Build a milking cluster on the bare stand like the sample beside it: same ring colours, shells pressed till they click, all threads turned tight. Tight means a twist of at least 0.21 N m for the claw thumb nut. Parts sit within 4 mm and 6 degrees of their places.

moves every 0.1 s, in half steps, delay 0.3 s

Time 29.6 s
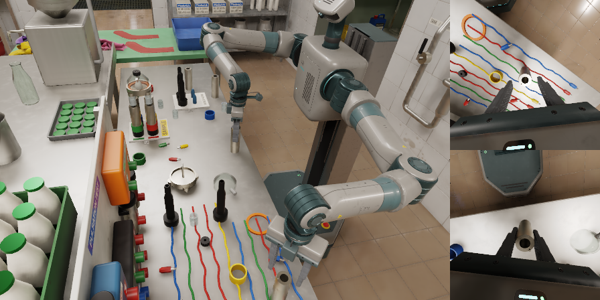C539 R518699518500600500492500400042e490615597 L543684350500600500582500443067e619630386

R436430593500562500500
R421434616500574500500
R410434629500580500500
R407434635500582500500e528466642
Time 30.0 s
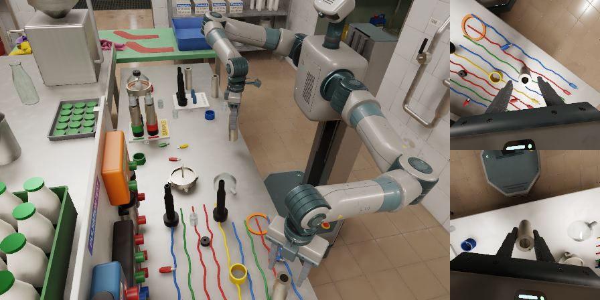C539 R513686525500600500479500402042e491605609 L543684350500600500582500443067e619630386

R406434636500582500500e536468636
R404434636502582501500e540470627
R406434636502582501500e543476618
R405436638502582501500e544482608
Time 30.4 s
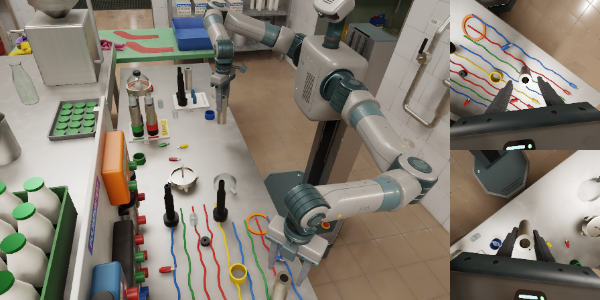C539 R498676545500600499440500420042e495600633 L543684350500600500582500443067e619630386

R405434638500582500500e547482598
R403434638500582500500e546484587
R405434638500582500500e542486574
R404434636501582502500e539486562
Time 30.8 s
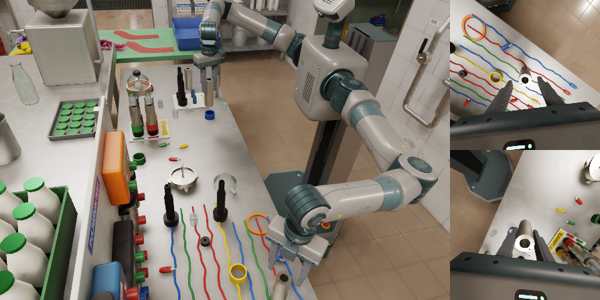C539 R481664569500600500408500460042e502597652 L543684350500600500582500443067e619630386

R407436635501580502500e533486548
R410438629502578501500
R421446616502574501500
R433454597502568501500
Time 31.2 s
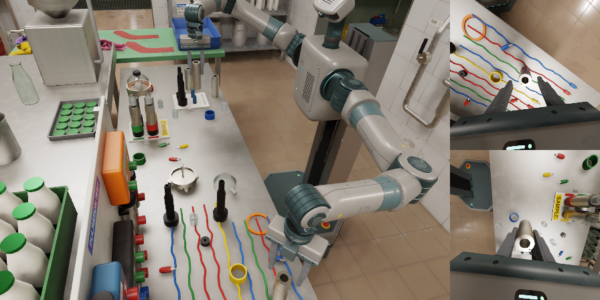C539 R467655588501600499400501499042e509594664 L543684350500600500582500443067e619630386

R447468576501556502500
R458482560501540502500
R469504545501524502500
R477522535
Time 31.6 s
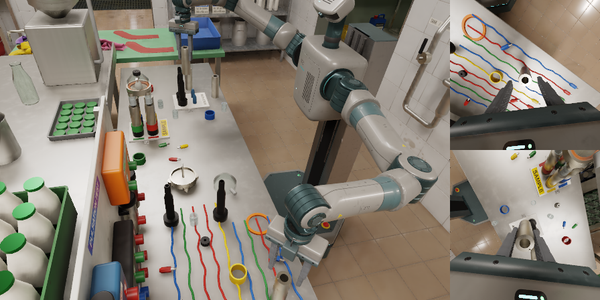C539 R455647605501600499408501539042e512593667 L543684350500600500582500443067e619630386

R487530523
R494528513
R500518506
hold
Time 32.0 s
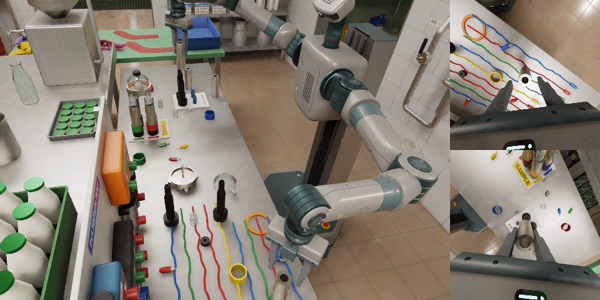C539 R449648612500600500414500551042e513595669 L543684350500600500582500443067e619630386

hold
hold
hold
R502506501 L501508502
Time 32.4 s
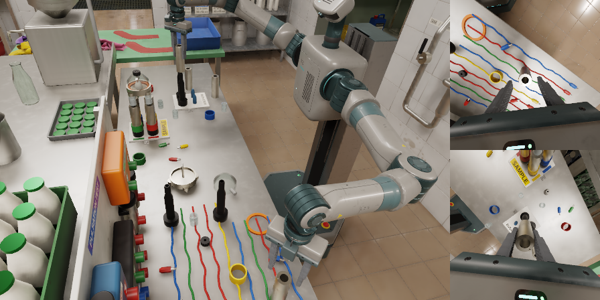C539 R449651613500600500414500552042e513596670 L543684350500600500582500443067e619630386

R502518499 L501522502
R502538499e492512498 L501544502
R502556499e493520502 L502560501
R502570501e493526504 L504568501
R501580502e491536508 L504566501
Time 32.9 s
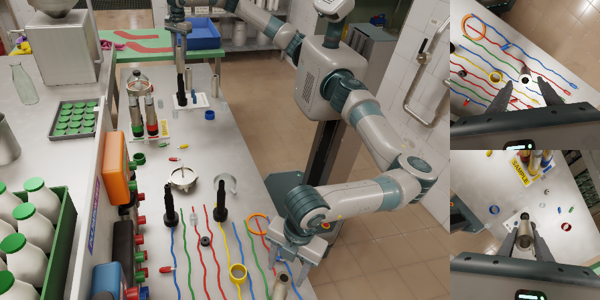C539 R449653613500600500414500551042e512597670 L543686350500600500582500443067e620631386

R501588502e491538508 L504556501
R501594502 L501544502
R503602503 L501534502
R501606502 L501524502
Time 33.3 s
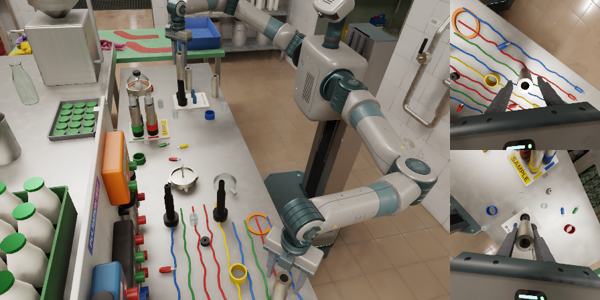C539 R449666613500600500414500552042e511602671 L543698350500600500582500443067e620632386

R503600503
R502588501
R502568501
R502552501
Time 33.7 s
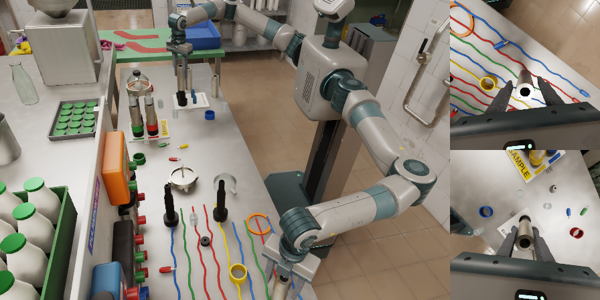C539 R449681613500600500414500551042e510609672 L543703350500600500582500443067e621633386

R503540503
R503532503
R503528503e494508494
hold
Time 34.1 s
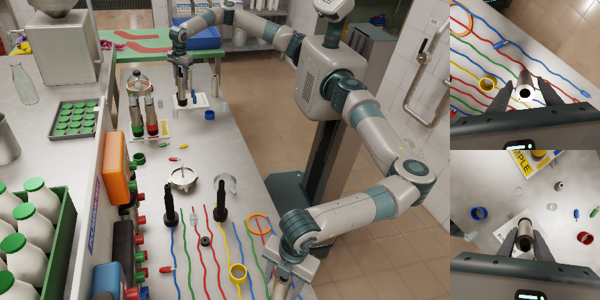C539 R449692613500600500414500552042e509614673 L543703350500600500582500443067e621633386

hold
hold
hold
hold
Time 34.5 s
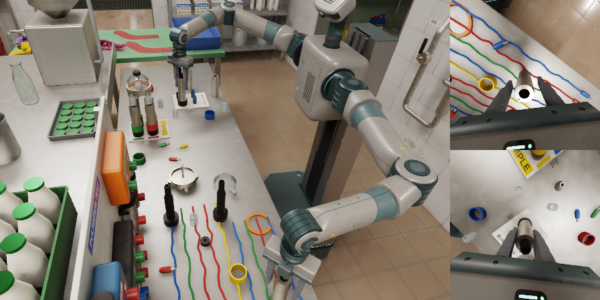C539 R449693613500600500414500552042e509614672 L544703350500600500582500443067e620633386

hold
hold
L498496501
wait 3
R504514501
R504502501500500500510 L499496502500500500462
